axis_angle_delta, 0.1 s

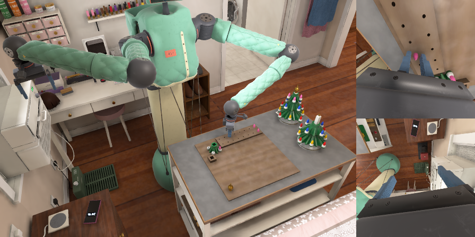R 290 -752 1393, 0 0 -100, 0 -100 0, 110. L 517 139 839, 0 0 -100, 75 -66 0, 24. Base. Camera 1425 -605 1977, -70 31 -65, 47 88 -9

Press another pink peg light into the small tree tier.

right position: 0.0 0.0 0.0; rotation: 0.95 0.31 -0.05 0.1
left position: 0.0 0.0 -0.1; rotation: 0.10 0.45 0.89 0.1
base: 0.0 0.0 0.0
